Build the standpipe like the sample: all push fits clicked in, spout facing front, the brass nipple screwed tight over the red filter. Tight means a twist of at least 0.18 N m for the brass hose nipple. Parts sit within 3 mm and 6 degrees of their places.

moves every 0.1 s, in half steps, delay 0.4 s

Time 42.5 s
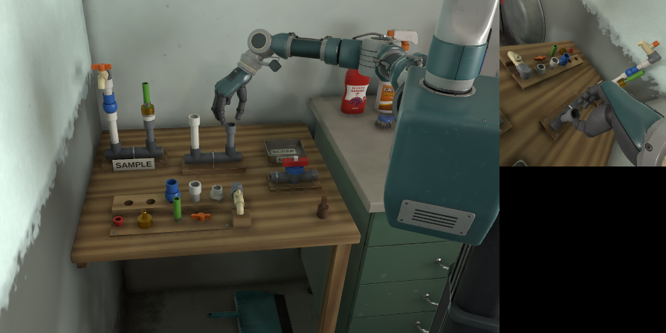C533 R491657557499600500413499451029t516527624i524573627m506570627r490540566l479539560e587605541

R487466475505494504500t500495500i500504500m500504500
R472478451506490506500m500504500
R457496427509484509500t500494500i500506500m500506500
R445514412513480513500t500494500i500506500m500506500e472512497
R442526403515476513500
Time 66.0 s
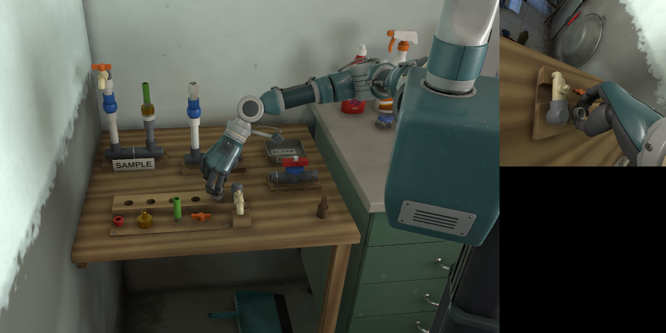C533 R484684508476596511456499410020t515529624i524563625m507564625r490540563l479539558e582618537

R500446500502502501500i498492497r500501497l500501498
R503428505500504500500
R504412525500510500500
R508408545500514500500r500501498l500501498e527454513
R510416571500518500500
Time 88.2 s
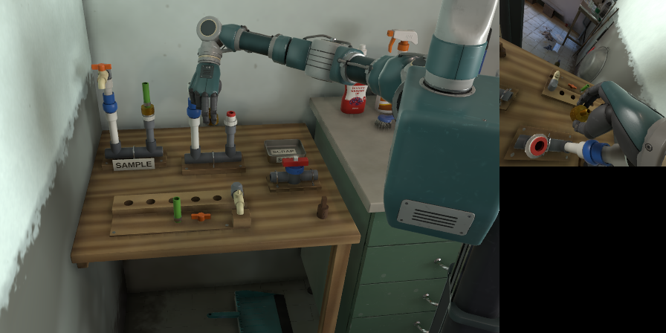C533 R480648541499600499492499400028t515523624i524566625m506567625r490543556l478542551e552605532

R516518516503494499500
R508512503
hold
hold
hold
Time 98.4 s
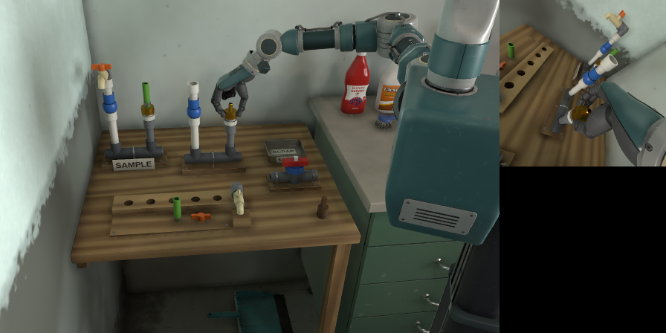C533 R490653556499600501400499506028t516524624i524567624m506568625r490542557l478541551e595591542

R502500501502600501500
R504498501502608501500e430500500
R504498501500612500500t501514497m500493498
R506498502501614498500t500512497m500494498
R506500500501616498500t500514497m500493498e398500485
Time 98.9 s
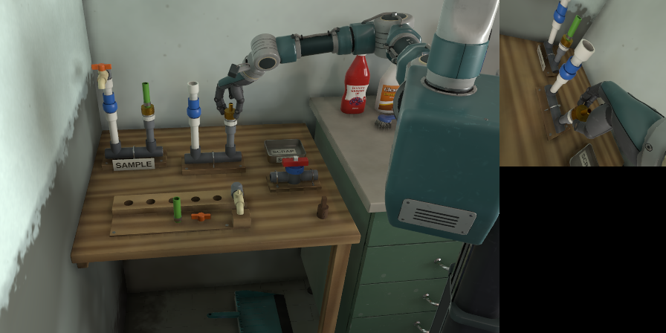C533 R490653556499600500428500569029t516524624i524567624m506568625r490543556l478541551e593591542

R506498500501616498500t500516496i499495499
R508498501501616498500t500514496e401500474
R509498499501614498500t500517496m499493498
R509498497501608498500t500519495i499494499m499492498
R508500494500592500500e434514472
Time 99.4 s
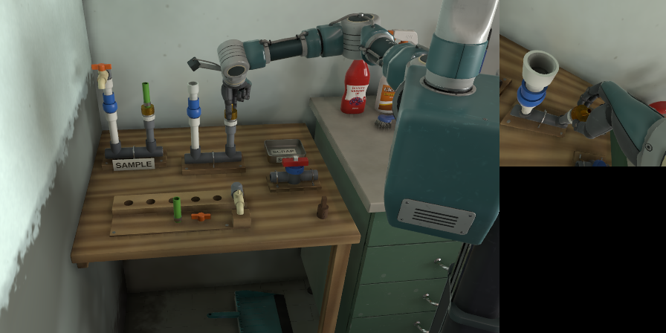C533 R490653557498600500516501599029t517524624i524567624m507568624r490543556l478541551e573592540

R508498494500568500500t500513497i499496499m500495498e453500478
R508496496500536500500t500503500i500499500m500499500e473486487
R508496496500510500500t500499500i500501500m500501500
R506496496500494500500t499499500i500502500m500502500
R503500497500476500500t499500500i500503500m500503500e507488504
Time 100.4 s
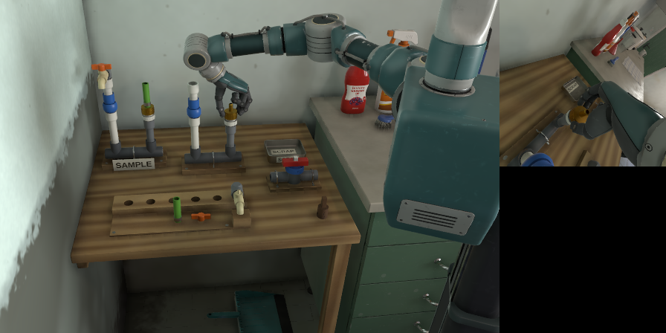C533 R492653557499600500587501550035t519519625i524569625m506569625r490543556l478541551e550591533

R499500497499390502500
R497498495500390500500
R498498493499388502500e594500510
R498498493499388502500i500501500m500502500r500498502l500499502
R500498494499392502500t499500500i500502500r500498506l500498505
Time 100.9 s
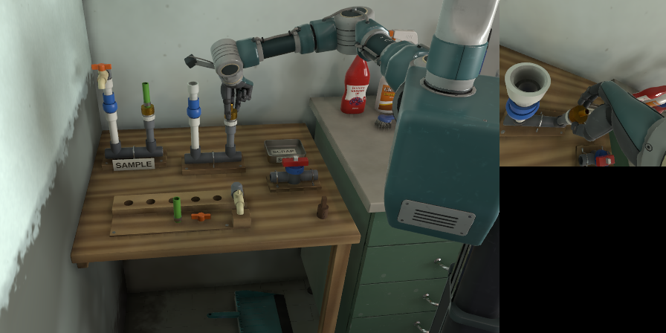C533 R491653557499600500514500599038t517519624i524571625m506572625r490543556l478541551e568588539

R499498496499400502500i500502501r500500505l500499504
R499498496499408502500i500502501r500500503
R499498496499414502500r500500502l501499503
R499496496499420504500r500500502
R501496498499424504500t499501501m500501501r500500502l501499503
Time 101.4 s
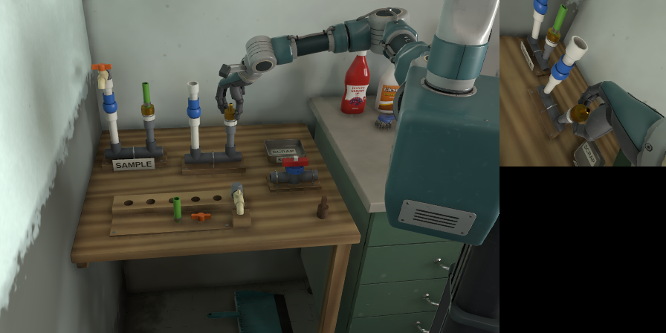C533 R491653556500600500428500570039t516519624i524572625m506573625r490541559l478540554e589588542

R501498496499424502500r500500502
R501498496500422500500r500500502l500500502
R502498494500418500500r500500502
R502498494500408500500
R503498492499398502500r500499501
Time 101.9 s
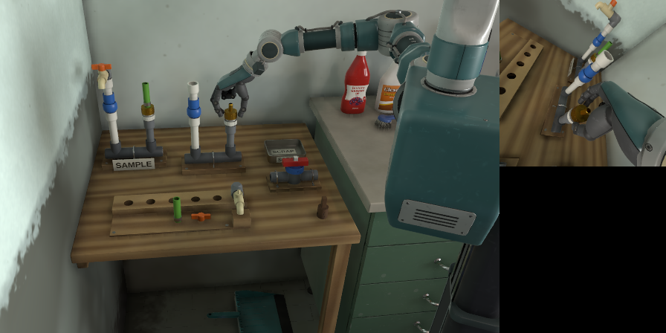C533 R490653557499600500400499507040t515519624i524574626m507574625r490541563l479539558e595590542

R502498494499392502500
R504498495499390502500
R504498495500390500500
R504498495501394498500t500504500i500497500m500496500
R504498495503412499500t500506500i500494500m500494500
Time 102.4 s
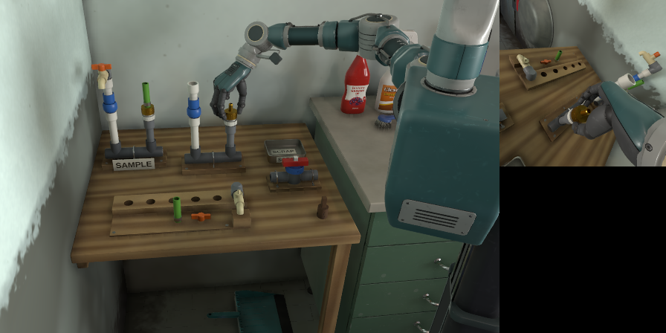C533 R491653556499600500423500436040t515520625i524574626m507575626r490541566l478539560e584592542

R506498496503436499500t500501500
R506496496503466499500t499503499i500499499m500499499
Rt499508498i500499499m500498499l501500499
Rt500515497i499496499m500496498r500500497l501501498
R501498496t500522494i499492498m499492497l501501497
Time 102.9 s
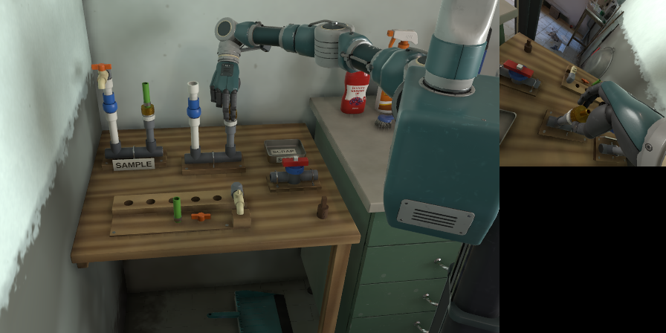C533 R491654556498600500497500400035t516521625i524570626m507570626r490540566l478539560e556596535

Rt500521494r500500497
Rt500521494i499493498m500492497r500500497l501500498
Rt500520495l501500498
R501496492500512500500r500500497l500500498e501494503
R500498494500534500500r500500497l500500498
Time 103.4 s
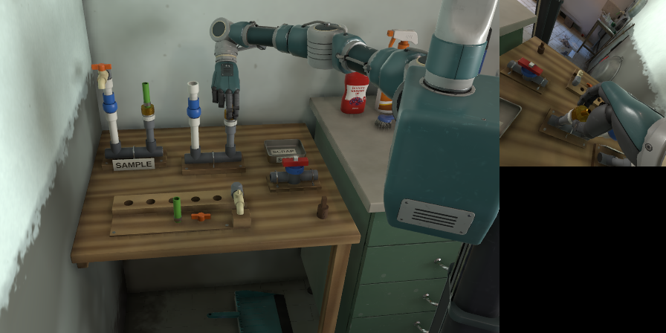C533 R492654556499600500507500400028t517524624i523566624m506568624r490540563l479540557e551596533

R500498494502564501500m499492498l500500498
R500498494502592501500r500501497l500501498
R499498496502610501500
R497498497500616500500e625488525
R497498497499612502500r500501499l500501499
R498498499501606503500
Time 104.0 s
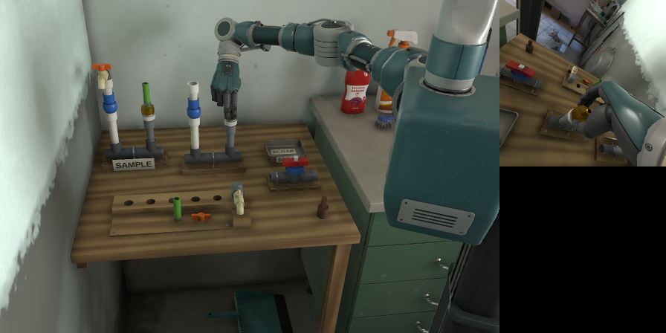C533 R491654556499600500486500401028t517524624i523566624m507568624r490540559l479540554e558595536

R498498499501600503500
R498498499499590502500r500501499l500501499
R500500500499582502500
R500500500500578500500
R500500500501576498500
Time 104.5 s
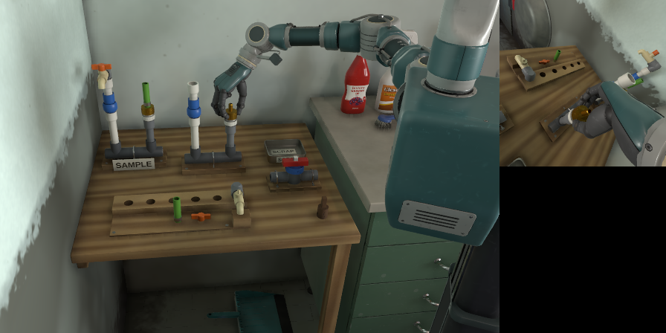C533 R491653556500600501412500453028t516524624i523566624m506568625r490541557l478541552e587592542

R501500503500576500500e499492504
R501498503500580500500
R501498503500588500500
R501500503501596498500
R503500503503606499500
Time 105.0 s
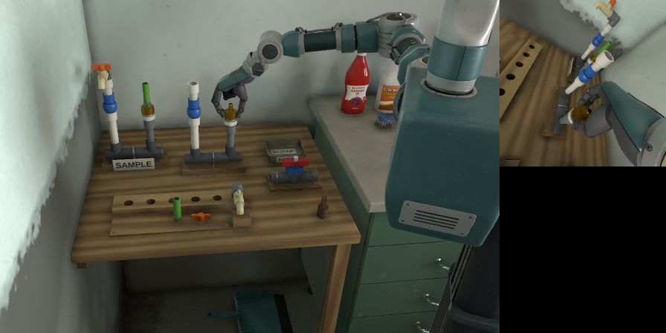C533 R490653556499600500402499521028t516525624i523566624m506568625r490542556l478542551e596591542

R506500502503612499500
R506498502502616501500
R508500501500616500500
R508500501500616500500t498519495r499501500e403506480
R509498499499614497500e401504475
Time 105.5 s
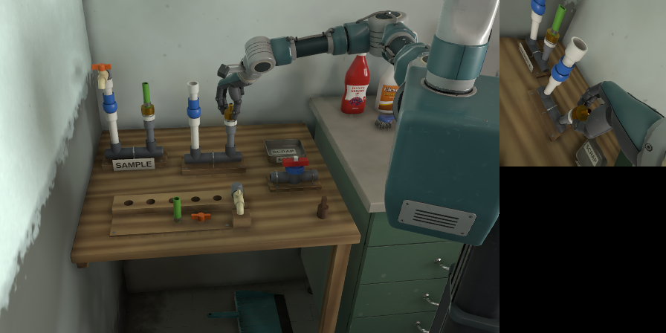C533 R490653556499600500444500583028t517525624i523566624m506568625r490542556l478542551e587590542

R509498497499614497500e404506470
R509498497499612497500
R510500495501598498500e432510469
R511500493500576500500t498516496i500495499m500494498e447496476
R508498494498546499500t499506499i500498500m500498500e468490483
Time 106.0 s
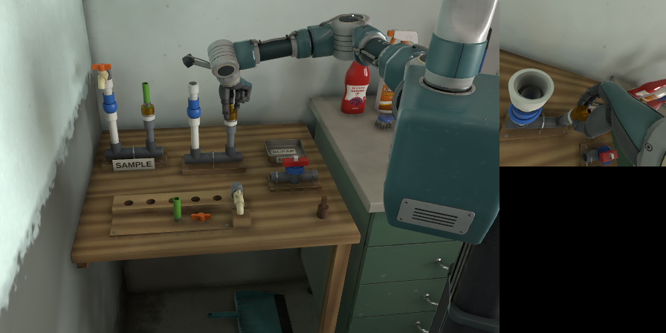C533 R490654557498600500538501592028t517524624i523566624m506568625r490543556l478542551e565592538

R508496494t500499500i500501500m500501500
R508496496498498499500i499502500m500502500
R506498496500484500500t500500499i500503500m500503500
R501500498500452500500t499501499i500503500m500503500
R499500497497416501500t498500499i500504500m500504500
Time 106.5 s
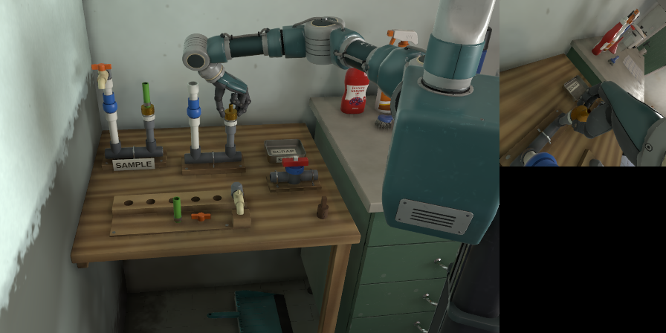C533 R491654557498600500590501543029t517523625i524566625m506567625r489543556l478542551e550592532

R499498497497394501500i500502500e568484531
R501498498497388501500
R499500497500388500500t499500500
R497500495500390500500e588492521
R497500495500390500500
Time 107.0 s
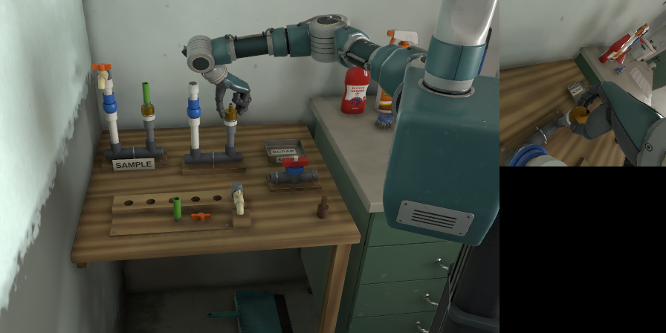C533 R491654557499600500575500566037t518519624i523570625m506571625r489543556l478542551e555591535

R497498495497390501500i500501500m500501500r500499502l500499501
R499498496497390501500t499500500i500502500r501497503l500499502
R500498494499390502500t499501500r500498506l501498505
R500498494499396502500i500502500r500500505l501499503
R499498496499406502500t499501500i500502500r500500504l501498505
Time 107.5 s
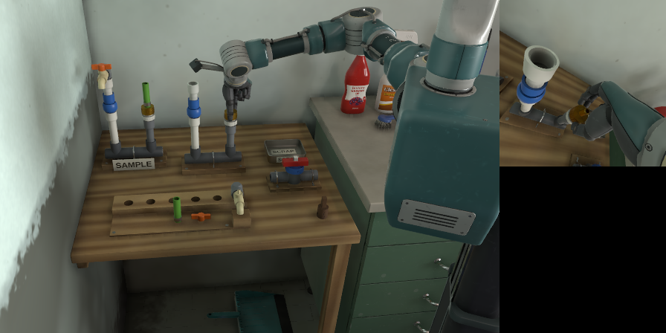C533 R491653557499600500491500600039t517518624i523571625m506573625r489543556l478542551e576588541

R499498497499414502500i500501501l501499504
R499498496499418502500r500500502
R501496496499422504500r500500502
R501496496499424502500r500500502l500500501e491498503
R501498496499424502500
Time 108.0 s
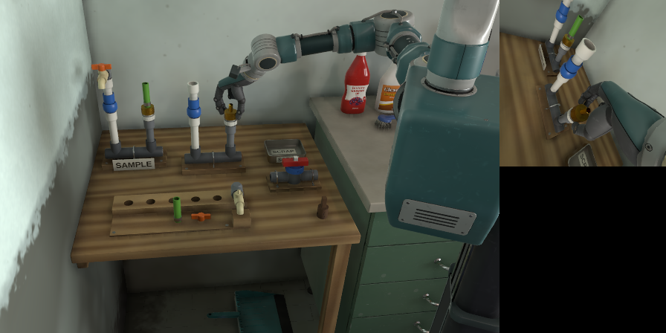C533 R491653556500600501416500555040t516519624i523573625m506574625r490541562l478540556e594590542

R500498494500422500500r500500501
R502498494500414500500
R502498494500404500500
R502498494499396502500
R502498494499392502500
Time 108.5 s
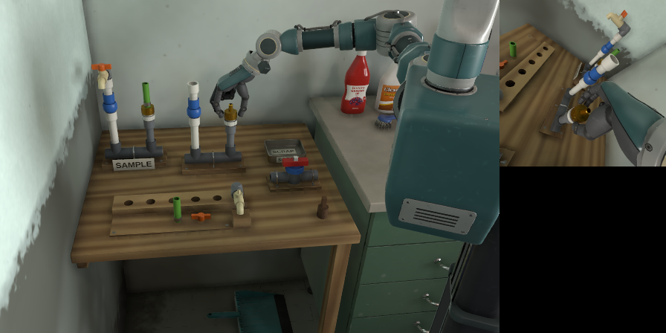C533 R490653557499600501400499491040t515519624i523574626m506574625r490541565l479539559e593590542

R504498495500390500500
R506498496501390498500i500499500
R506498496501404498500t500505500i500495500m500496500
R504498495501426498500
R506496496503454499500t499500500i500494500m500496500
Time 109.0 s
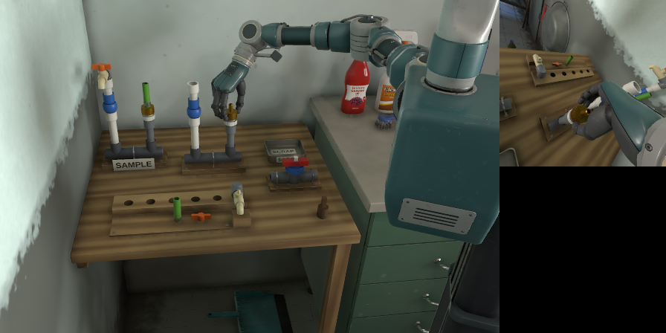C533 R491654556499600500438499422040t515519624i523574626m506574625r490541566l479539559e576594541

Rt499499500m500496501
Rt499503499i500499499m501500500
Rt500511498i500497499m500498499r500500499l500500499
Rt501518496i499494498m500495497r500500497l501500497
R502498494500504500500t500515497i500495499m499496498
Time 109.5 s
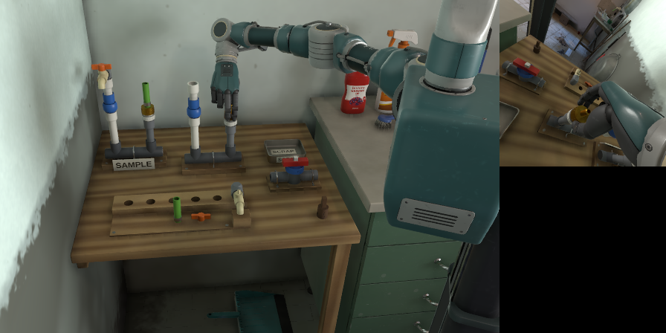C533 R491654556499600499505499400034t516520625i523569626m506570625r490541566l479539559e552596533

R502498494500520500500t501519496i499492498m500494498r500500497e515496507
R502500494500544500500t501522494i499491497m500492497r500500497l501500498
R500500494502576501500t502526493i498490497m500491497l500500498
R499500496502600501500t502528491i498488496m499490496r500500497l500500498e614494538
R499498496500612500500t503529490m499489496l500500498
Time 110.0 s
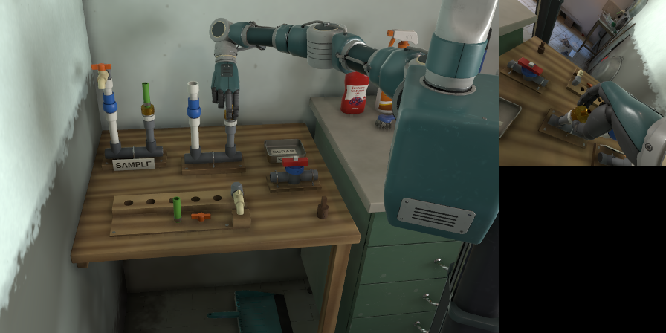C533 R491654556499600500506500400029t516523624i523566625m506568624r490541563l479539557e551596533

R499500497499614502500t503531490i498486496m499487496r500501497l500501498
R499500497499610502500t503530490m500487496l500501498
R498498499501606503500r500501498
R498500499499596502500
R498500499499586502500i498485495r500501499l500501499
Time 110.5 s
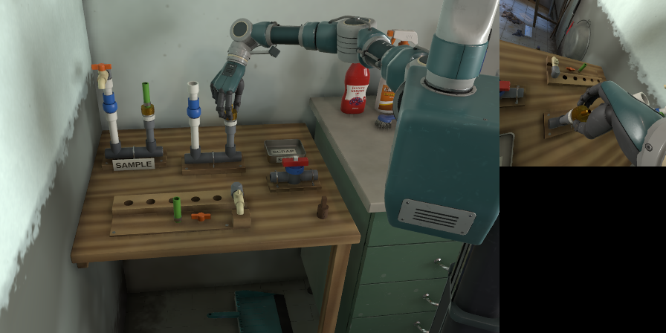C533 R491654556500600501444501417027t515524624i523565624m506567624r490540559l479539554e573594540

R500500500500580500500
R500500500500578500500
R502500501500578500500r499501499l500501499
R502500501500578500500e495492503
R502500501501584498500
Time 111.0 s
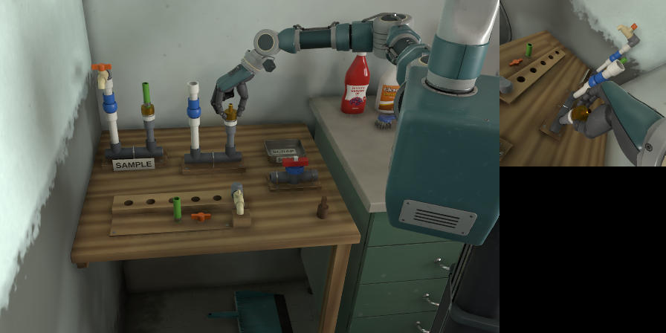C533 R490653556499600500401499488027t516524624i524565625m506567624r490542557l478540552e593591542

R502500501503592499500
R504500501502600501500
R504500501500608500500
R506500502500614500500
R506500502501616498500
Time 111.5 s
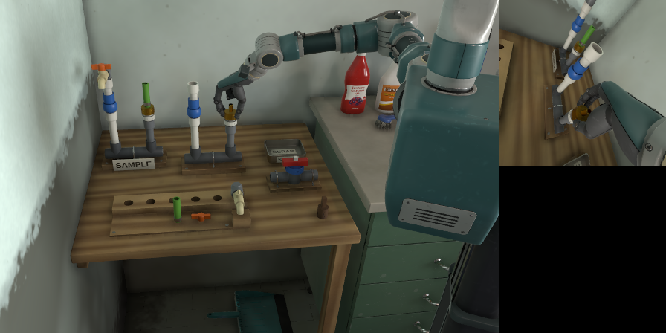C533 R490653556499600500414499552027t516525624i524565625m506568625r490543556l478542551e594590542

R506500500501616498500e400502484
R509500499501614498500
R509498497501596498500e416500479
R509498497501566498500
R509498497501536498500t506528491i498486496
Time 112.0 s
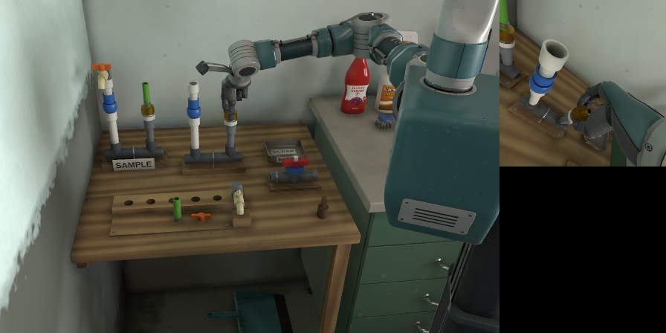C533 R490653557498600500489500599027t516524624i524565625m506567624r490543556l478542551e577592541

hold
Rt510526492i497489497m499487495
R510498495498502499500t511524493i497490497m499488496
Rt511523494i497491497m499489496
Rt507516496i498494498m499492497
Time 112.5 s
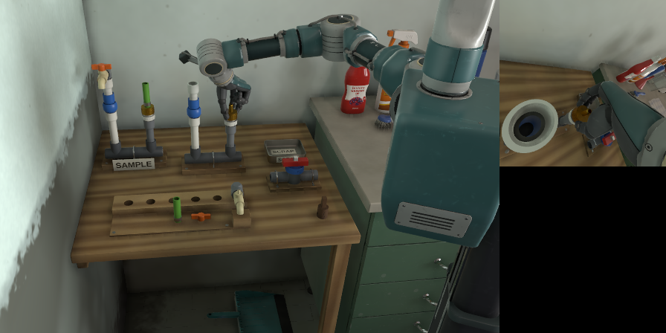C533 R490654557498600500555501584027t510525624i524564625m507568625r490543556l478542551e560592537

Rt501505499i499498499m500498499
R507496498t498500500i500499500m500501500
Rt497499500i500500499m500502501
Ri500501500m500503501
Rt498500499i500502500m500504500
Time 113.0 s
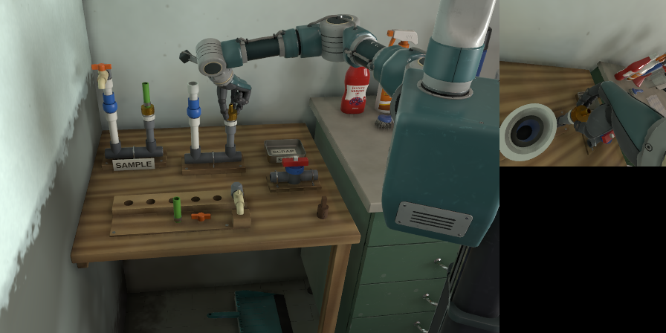C533 R491654557499600500556501583028t513524624i524565625m507568625r490543556l478542551e560592537

Rt499497499i500508500m500507500r500499502l500499501
Rt501493499i499511500m500509500r500499504l500498504
Rt503493500m499506500l501497504
R499498497t503497500r500499506l501499505
R498498499
